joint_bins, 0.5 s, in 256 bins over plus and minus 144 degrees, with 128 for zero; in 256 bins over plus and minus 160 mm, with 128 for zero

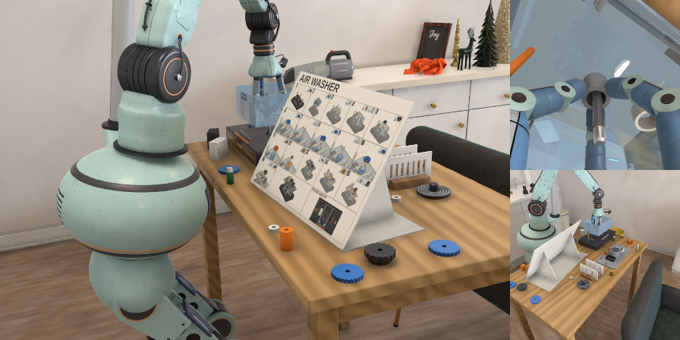R joints -40 18 116 -11 40 136, 318 271 131, 1 -2 -100, 4 -100 2, 19, tips 0 -17 145, 16 10 146, -15 9 146. Torso joints 259. Base. Camera -190 -1205 496, 28 90 -34, 95 -31 -4

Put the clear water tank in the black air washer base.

128 129 128 128 127 128 8 128 128 128 128 128 128 128 128 128 128 128 128 128
